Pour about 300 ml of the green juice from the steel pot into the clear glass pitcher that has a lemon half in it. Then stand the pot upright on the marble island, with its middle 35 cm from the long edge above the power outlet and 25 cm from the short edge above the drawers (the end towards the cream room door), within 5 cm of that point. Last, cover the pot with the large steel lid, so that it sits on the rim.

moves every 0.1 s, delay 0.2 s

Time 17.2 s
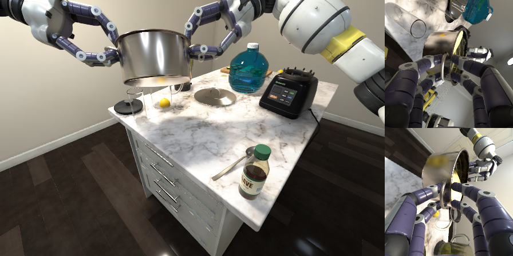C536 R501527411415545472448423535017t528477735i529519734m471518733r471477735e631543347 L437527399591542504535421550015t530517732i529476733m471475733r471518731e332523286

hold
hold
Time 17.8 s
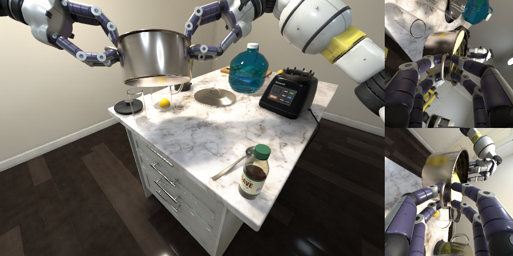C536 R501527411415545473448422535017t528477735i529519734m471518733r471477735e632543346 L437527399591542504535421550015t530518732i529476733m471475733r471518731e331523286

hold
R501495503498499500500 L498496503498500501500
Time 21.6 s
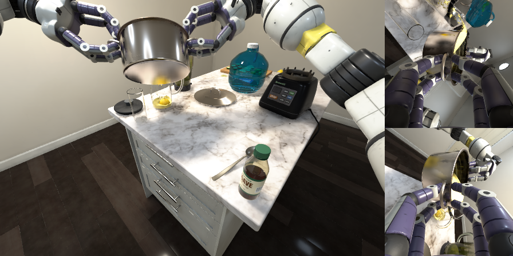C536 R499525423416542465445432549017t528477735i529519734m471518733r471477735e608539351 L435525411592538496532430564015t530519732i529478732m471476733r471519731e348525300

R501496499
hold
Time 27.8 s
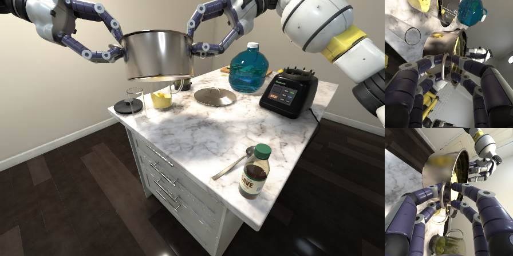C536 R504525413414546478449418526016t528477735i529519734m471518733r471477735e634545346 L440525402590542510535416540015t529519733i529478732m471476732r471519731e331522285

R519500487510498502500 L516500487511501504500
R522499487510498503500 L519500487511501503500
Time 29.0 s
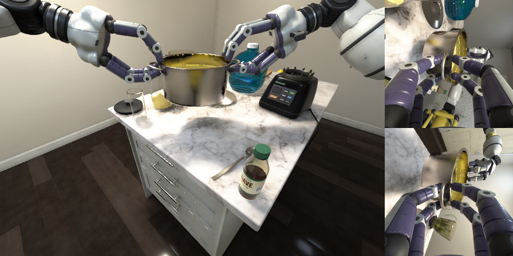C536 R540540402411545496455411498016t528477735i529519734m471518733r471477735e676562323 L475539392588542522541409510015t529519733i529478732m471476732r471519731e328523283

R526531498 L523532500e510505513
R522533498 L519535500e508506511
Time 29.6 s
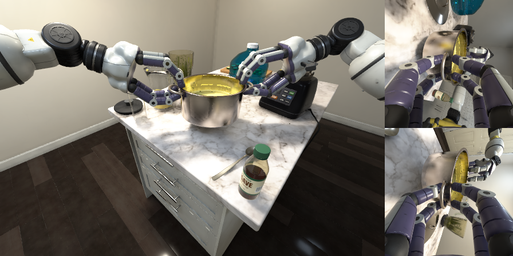C536 R553562402411545496455411499016t528477735i529519734m471517733r471476735e686571313 L488562392588543520541410510015t529519733i529478732m471476732r471519731e332530290

R504522499 L502525499e502505504
R503516499 L500517500e501503502
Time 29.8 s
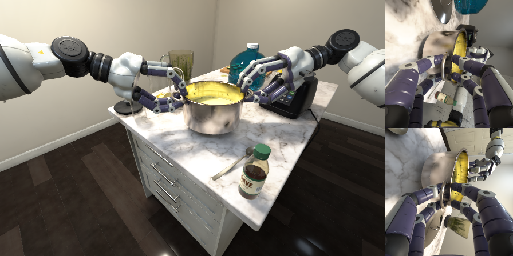C536 R555569401411545496455410499016t528477735i529519734m471517733r471476735e688574311 L490569392588542521541409510015t529519733i529478732m471476732r471520731e332533291

R502511498 L499512499500500502500e502500502
R501507498 L499507499e502498501
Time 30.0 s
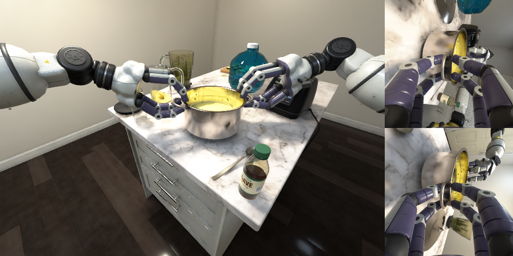C536 R555573402411545496455410499016t528477735i529519734m471518733r471477735e688575310 L490573392588542521541409510015t529519733i529478732m471476732r471519731e332536292

R501504499 L499505500e502495500
R501501499 L499502499e503493500
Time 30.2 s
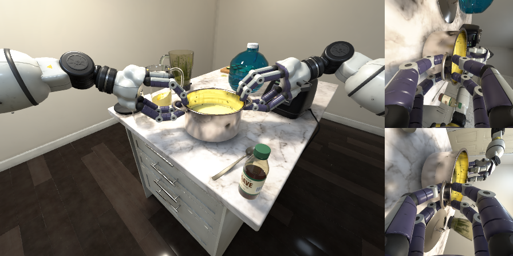C536 R555575401411545496455411499016t528477735i529519734m471517733r471476735e689576310 L490575392588542521541409510015t529519733i529478732m471476732r471520731e332537292

R501501499 L499502499e503492500
R501501499
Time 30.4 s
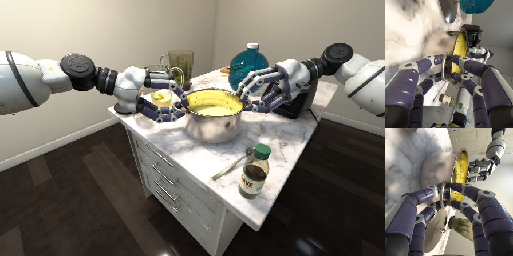C536 R555576402411545496455411498016t528477735i529518734m471518733r471477735e689576310 L490576392588542521541409510015t529519733i529478732m471476732r471519731e331537292

L498501500
hold
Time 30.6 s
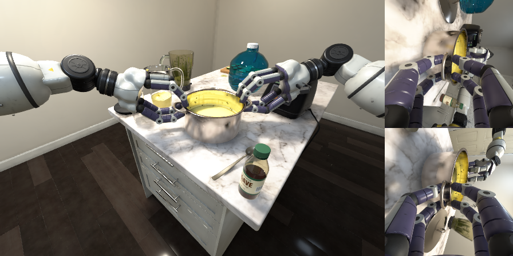C536 R555576402411545497455411498016t528477735i529519734m471518733r471477735e689577309 L490577392588542521541409509015t529519733i529478732m471476732r471519731e331538292

hold
hold
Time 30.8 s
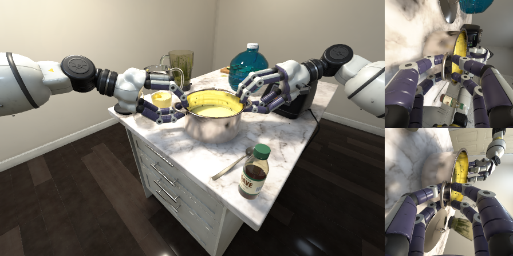C536 R555576402411545497455411498016t528477735i529519734m471518733r471477735e689577309 L490577392588542521541409509015t529520733i529478732m471476732r471520731e331538292

R501497500499499500500 L499497500500500500500
hold
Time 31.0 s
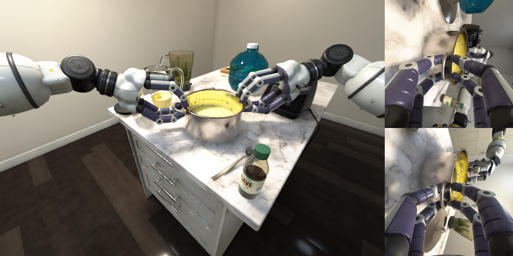C536 R555576402411545497455411498016t528477735i529519734m471518733r471477735e689577309 L490577392588542521541409509015t529520733i529478732m471476732r471520731e331538292

hold
hold
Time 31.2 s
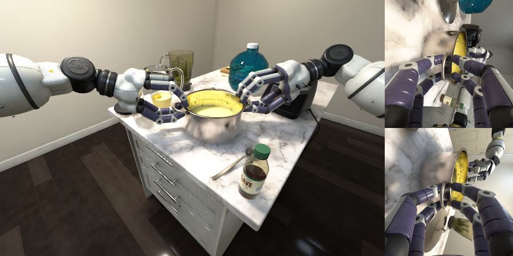C536 R555576402410544497456410498016t528477735i529519734m471518733r471477735e690577309 L490577392589540521540409508015t529519733i529478732m471477732r471520732e331539292

hold
L499498499
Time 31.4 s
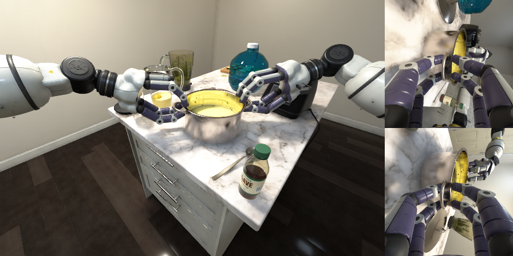C536 R555576402410544497456410498016t528477735i529519734m471518733r471477735e689577309 L490576392589540521540409508015t529519733i529478732m471477732r471520732e330539292

L499497499500500500500
hold
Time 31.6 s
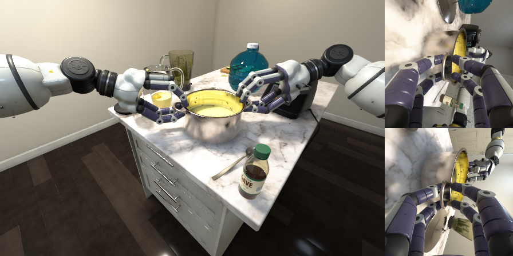C536 R555576402410544497456410498016t528477735i529519734m471518733r471477735e689577309 L490577392589540521540409508015t529519733i529478732m471477732r471520732e331539292

hold
hold
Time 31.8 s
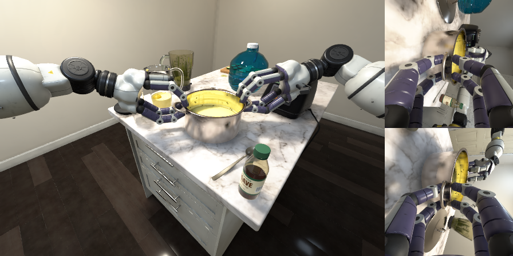C536 R555576402410544497456410498016t528477735i529519734m471518733r471477735e689577309 L490577392589539521539408508015t529519733i529478732m471477732r471520732e330540292

hold
R500499499500500500500t501520492i500475489m500476490r500529488 L500500500t500490497i500524489m500526488r500487496
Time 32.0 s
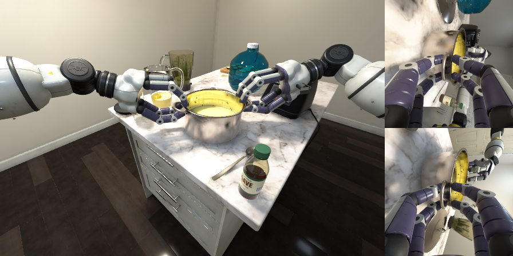C536 R555576402410544497456410498016t528477735i529519734m471518733r471477735e689577309 L490576392589539521538408508015t529519733i529478731m471477732r471520732e330540292

Rt501508497i500489496m500490496r500512496 Lt500496499i500510496m500511496r500495499
Rt500499500i500501500m500501500r500499500 L500499499t500501500i500499500m500499500r500501500
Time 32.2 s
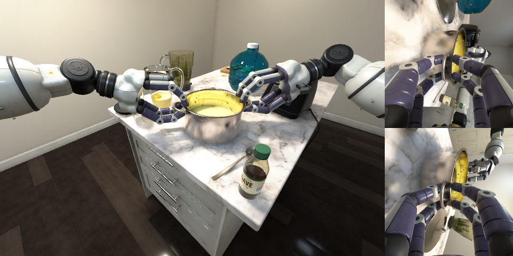C536 R555576402410544497456410498016t528477735i529519734m471518733r471477735e690577309 L490577392589539521538408508015t529519733i529478732m471477732r471520732e330540292

Rt500497500i500503500m500503500r500497500 Lt500503500i500497500m500498500r500503500
Rt500496500i500505500m500505500r500496500 Lt500505500i500496500m500497500r500505500
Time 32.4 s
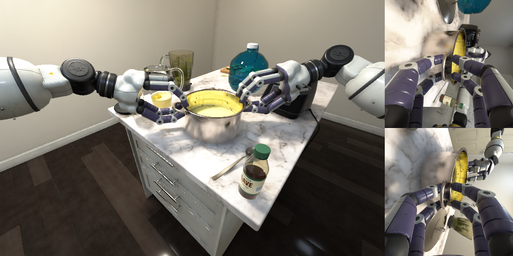C536 R555576402410544497456410497018t528475735i529519734m471519733r471475735e690577309 L490577392589539521539408508017t529520733i529477732m471475733r471520732e330541292

Rt501489499i500515500m500515501r500489499 Lt500513500i500490500m500491500r500512501
Rt502489499r500489499 Lt500512501i500488502m500489501r500511502
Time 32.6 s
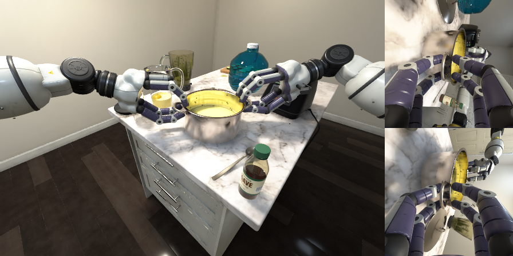C536 R555576402410544497456410498024t528472735i529521734m471521733r471473736e689577309 L490576392589540521539408508022t529522733i529474732m471472733r471522732e330540292

Rt502493499m500510501r500493499 Li500491502r500509502
Rt501498500i500505501m500506501r500497500 Lt500505501m500496501r500506502
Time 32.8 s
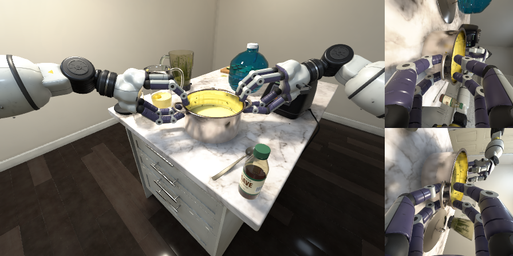C536 R555576402410544497456410498041t528464735i529531734m471531734r471466735e689577309 L490576392589540521539408508038t529531733i529467733m471466733r471530733e331539292

R504499500500500499500t500501500 L494499499498500503500m500500501r500504501
R511497500i500502500 L486496497498500504500
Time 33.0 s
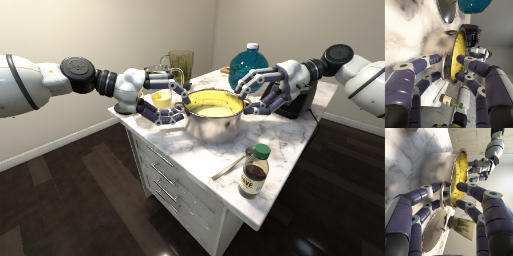C536 R555576402410544497456410498046t529462734i529534734m471534734r471464734e689577309 L490576392589540521540409508044t529534734i529464734m471463734r471533734e331539292

R520490501500500499500i500501500 L476488494m500501500r500502500
R525484501 L468483492
